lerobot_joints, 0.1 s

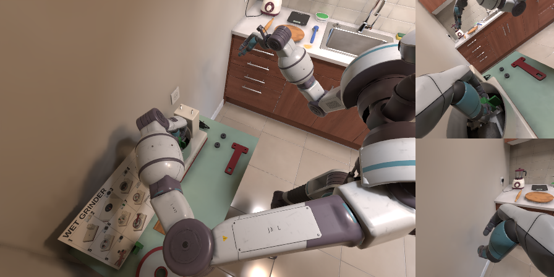R joints 9 35 28 129 13 -92 84, 547 -587 369, 64 10 -77, 17 -99 1, 17, tips 21 32 153, 23 84 155, 8 55 93. L joints 81 32 -82 86 103 -63 -55, 673 -3 217, 0 0 -100, 17 98 0, 5, tips 22 -40 153, 24 -75 154, 9 -56 79. Torso joints 550. Base. Camera 384 512 1030, 16 -56 -81, -94 -34 4
{"right_j1.pos": 9.3, "right_j2.pos": 34.9, "right_j3.pos": 28.2, "right_j4.pos": 129.0, "right_j5.pos": 12.8, "right_j6.pos": -91.7, "right_j7.pos": 84.1, "right_grip.pos": 14, "right_thumb_x.pos": 21.1, "right_thumb_y.pos": 32.0, "right_thumb_z.pos": 152.8, "right_index_x.pos": 22.8, "right_index_y.pos": 84.2, "right_index_z.pos": 154.9, "right_middle_x.pos": 8.1, "right_middle_y.pos": 54.9, "right_middle_z.pos": 92.6, "left_j1.pos": 81.4, "left_j2.pos": 32.2, "left_j3.pos": -81.5, "left_j4.pos": 85.7, "left_j5.pos": 103.3, "left_j6.pos": -62.9, "left_j7.pos": -55.5, "left_grip.pos": 4, "left_thumb_x.pos": 22.3, "left_thumb_y.pos": -40.0, "left_thumb_z.pos": 152.8, "left_index_x.pos": 23.8, "left_index_y.pos": -74.7, "left_index_z.pos": 154.4, "left_middle_x.pos": 8.8, "left_middle_y.pos": -55.6, "left_middle_z.pos": 78.5, "t1.pos": 550.4, "forward.pos": 0.0, "left.pos": 0.0, "turn_left.pos": 0.0}

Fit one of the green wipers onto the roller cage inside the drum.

{"right_j1.pos": 9.3, "right_j2.pos": 34.9, "right_j3.pos": 28.2, "right_j4.pos": 129.0, "right_j5.pos": 12.8, "right_j6.pos": -91.7, "right_j7.pos": 84.1, "right_grip.pos": 14, "right_thumb_x.pos": 21.2, "right_thumb_y.pos": 31.8, "right_thumb_z.pos": 152.9, "right_index_x.pos": 22.1, "right_index_y.pos": 84.7, "right_index_z.pos": 154.9, "right_middle_x.pos": 8.0, "right_middle_y.pos": 55.1, "right_middle_z.pos": 92.1, "left_j1.pos": 81.3, "left_j2.pos": 32.1, "left_j3.pos": -81.5, "left_j4.pos": 85.7, "left_j5.pos": 103.2, "left_j6.pos": -62.8, "left_j7.pos": -55.4, "left_grip.pos": 0, "left_thumb_x.pos": 25.6, "left_thumb_y.pos": -57.1, "left_thumb_z.pos": 147.7, "left_index_x.pos": 26.3, "left_index_y.pos": -58.9, "left_index_z.pos": 148.6, "left_middle_x.pos": 8.8, "left_middle_y.pos": -55.6, "left_middle_z.pos": 78.4, "t1.pos": 550.4, "forward.pos": -0.1, "left.pos": 0.1, "turn_left.pos": 0.0}
